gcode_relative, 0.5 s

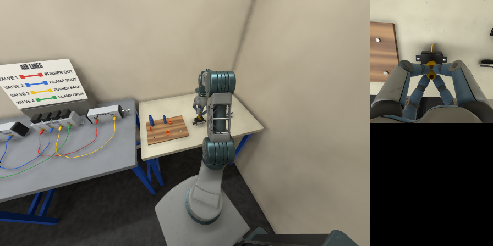R 536 -322 109, 0 0 -100, -83 -55 0, 17, tips 0 -18 156, 18 0 157, 0 18 157, -17 0 157. Base. Camera 8 123 742, 58 -34 -74, -50 -86 0

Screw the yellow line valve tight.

G91 G1 X0.2 Y0.3 Z0.2 A0.2 B0.0 C-20.6 S2.0
